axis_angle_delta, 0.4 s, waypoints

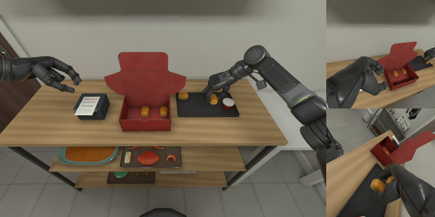R 567 -225 98, 14 1 -99, -10 99 0, 29, tips 15 25 124, 24 69 125, 6 69 124, -10 41 58, -21 41 53. L 443 276 273, 0 -64 -77, -100 0 0, 26, tips 15 -26 124, 23 -67 125, 6 -67 125, -10 -40 66, -21 -39 59. Base. Head 0 46. Camera 85 1 555, 68 0 -74, 0 -100 0

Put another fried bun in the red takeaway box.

right position: -0.8 2.8 0.5; rotation: -0.67 0.17 -0.72 0.7; gripper: 1.4; thumb: 0.1 0.5 -0.1; index: 0.0 -0.3 -0.1; middle: 0.0 -0.2 -0.1; ring: 0.0 0.0 -0.1; little: 0.0 0.0 0.0
left position: 0.0 -0.1 0.0; rotation: -0.33 -0.94 -0.03 0.1; gripper: 2.6; thumb: 0.0 0.0 0.0; index: 0.0 0.0 0.0; middle: 0.0 0.0 0.0; ring: 0.0 0.0 0.0; little: 0.0 0.0 0.0
base: 0.0 0.0 0.0
head: -0.2 -0.1
